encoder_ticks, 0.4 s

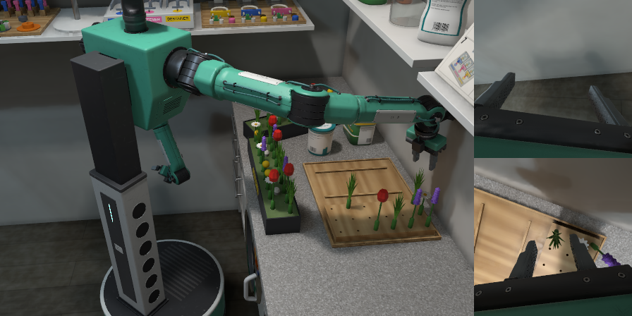R joints 51 94 -64 57 105 -67 -21, 402 -903 1109, 24 -7 -97, -29 -96 0, 49. L joints 33 4 -137 46 -140 90 -50, 330 286 587, 24 86 -44, 59 -49 -64, 110. Torso joints 798. Base. Camera -894 -1175 1939, 65 52 -56, 62 -79 -2
2631,3118,1317,2701,3237,1289,1806,49,2429,2091,491,2574,451,3070,1478,110,798,0,0,2048

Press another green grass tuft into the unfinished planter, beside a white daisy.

2623,3114,1308,2698,3244,1306,1805,49,2429,2091,491,2573,451,3071,1478,110,798,0,0,2048
